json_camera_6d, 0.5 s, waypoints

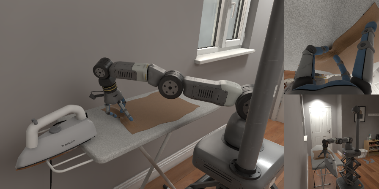R -105 83 1008, 20 81 55, 72 -50 48, 21, tips 0 -19 121, 93 0 112, 0 16 120, -93 0 112. Camera 1361, 4 -93 -36
{"arm": {"position": [-0.105, 0.083, 1.008], "rotation": [-0.669, -0.301, 0.680, 0.717, -0.502, 0.483], "gripper": 0.021, "thumb": [0.000, -0.019, 0.121], "index": [0.093, 0.000, 0.112], "middle": [0.000, 0.016, 0.120], "ring": [-0.093, 0.000, 0.112]}}

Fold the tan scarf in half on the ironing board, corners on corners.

{"arm": {"position": [-0.093, 0.077, 1.013], "rotation": [-0.669, -0.326, 0.668, 0.741, -0.362, 0.566], "gripper": 0.049, "thumb": [0.000, -0.032, 0.123], "index": [0.094, 0.000, 0.110], "middle": [0.000, 0.033, 0.123], "ring": [-0.097, 0.000, 0.109]}}
